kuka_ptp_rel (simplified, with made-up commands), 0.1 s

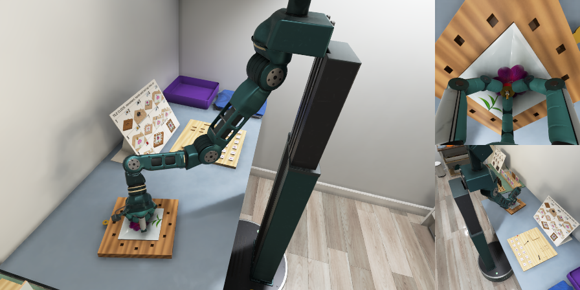R joints -34 27 68 40 -94 93, 416 306 26, 0 -1 -100, 55 -84 0, 19, tips 0 -18 135, 15 9 135, -15 9 136. Torso joints 703. Base. Camera 88 841 857, 12 -79 -60, -97 -21 9

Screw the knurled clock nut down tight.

PTP_REL {A1 -0.82, A2 -2.52, A3 4.33, A4 -3.14, A5 5.67, A6 10.23}
GRIP(4.4)
